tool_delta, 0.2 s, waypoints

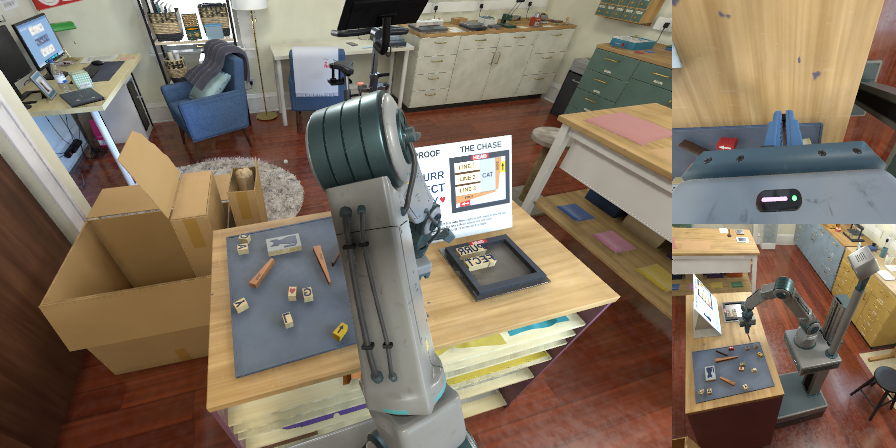R 170 643 498, 0 100 -1, 34 -1 -94, 5. Base. Camera 719, 0 67 75, 100 0 0

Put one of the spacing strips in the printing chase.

R568490499500500502495 B500500500
